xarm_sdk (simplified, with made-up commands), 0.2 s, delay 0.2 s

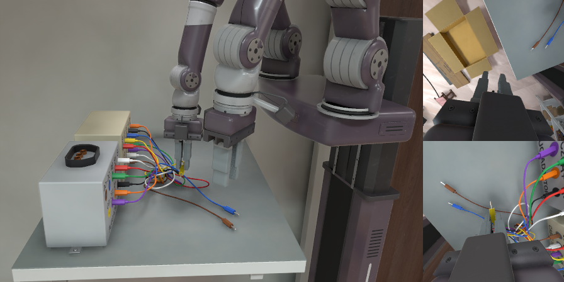R 388 -9 121, 3 7 -100, 93 -36 1, 10. L 371 308 236, 3 -4 -100, -72 -69 0, 25. Base. Camera 561 895 524, -25 -91 -34, -97 25 4
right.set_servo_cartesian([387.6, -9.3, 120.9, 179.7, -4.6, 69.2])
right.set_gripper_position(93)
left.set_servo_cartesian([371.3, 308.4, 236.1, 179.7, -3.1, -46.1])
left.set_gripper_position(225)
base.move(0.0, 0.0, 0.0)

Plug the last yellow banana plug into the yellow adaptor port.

right.set_servo_cartesian([416.6, 23.9, 127.3, 179.8, -7.7, 36.7])
right.set_gripper_position(0)
left.set_servo_cartesian([371.3, 308.6, 235.5, 179.8, -3.0, -46.1])
base.move(0.0, -0.1, 0.0)
